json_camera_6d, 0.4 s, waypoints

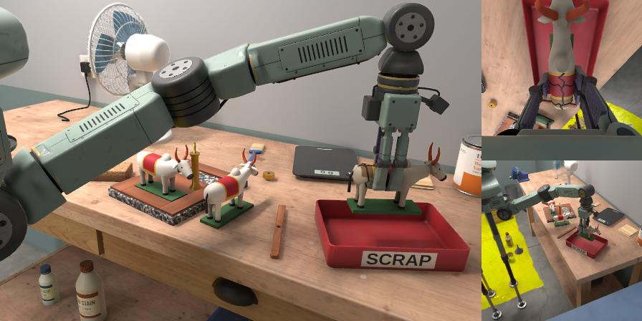R 247 24 722, -2 93 37, 0 37 -93, 38. Base. Camera 417, 2 -93 -36
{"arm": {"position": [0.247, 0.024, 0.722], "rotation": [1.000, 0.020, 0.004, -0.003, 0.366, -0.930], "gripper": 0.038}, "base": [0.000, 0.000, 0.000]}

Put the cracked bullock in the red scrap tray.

{"arm": {"position": [0.247, 0.034, 0.725], "rotation": [1.000, 0.017, 0.005, -0.001, 0.362, -0.932], "gripper": 0.030}, "base": [0.000, 0.000, 0.000]}
